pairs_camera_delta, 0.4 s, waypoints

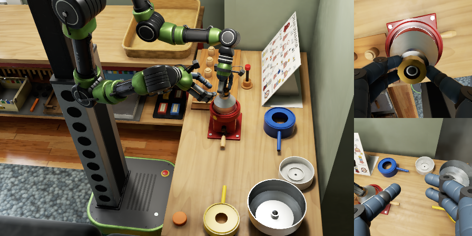R 112 -94 1443, 81 34 47, 11 71 -70, 34, tips 0 -26 145, 12 25 147, -12 25 147. L 205 -119 1796, 10 68 73, -42 69 -59, 31, tips 0 25 145, 12 -23 146, -12 -24 146. Base. Camera 2190, -9 -69 -72

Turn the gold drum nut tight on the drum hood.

R: position x=+0 y=+0 z=+0 grip=+1 thumb thumb_x=+0 thumb_y=+0 thumb_z=+0 index index_x=+0 index_y=+0 index_z=+0 middle middle_x=+0 middle_y=+0 middle_z=+0 | L: position x=+0 y=+1 z=-1 rotation rx=+1.0 ry=+7.0 rz=+8.1 grip=+4 thumb thumb_x=+0 thumb_y=+3 thumb_z=+0 index index_x=+0 index_y=-2 index_z=+0 middle middle_x=+0 middle_y=-3 middle_z=+0 | base forward=+0 left=+0 turn_left=+0.0
